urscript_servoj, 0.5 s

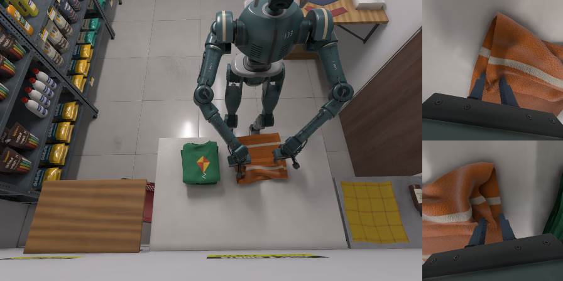R joints 74 19 -100 56 89 -67 29, 564 -138 21, -1 7 -100, 14 -99 -7, 28. L joints 74 16 -102 64 85 -66 58, 535 80 19, 1 -7 -100, 15 -99 7, 30. Torso joints 468. Base. Camera 920 -268 1182, -40 -1 -92, 1 100 -2
servoj([1.2913, 0.3336, -1.7421, 0.9771, 1.5530, -1.1751, 0.5138]) # right
rq_move(190) # right
servoj([1.2971, 0.2824, -1.7802, 1.1150, 1.4904, -1.1460, 1.0181]) # left
rq_move(186) # left
set_torso([0.468])
set_base([0.000, 0.000, 0.0000])

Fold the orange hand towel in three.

servoj([1.2915, 0.3346, -1.7409, 0.9770, 1.5529, -1.1752, 0.5112]) # right
rq_move(186) # right
servoj([1.2961, 0.2827, -1.7808, 1.1150, 1.4897, -1.1473, 1.0179]) # left
set_base([0.000, 0.000, 0.0001])
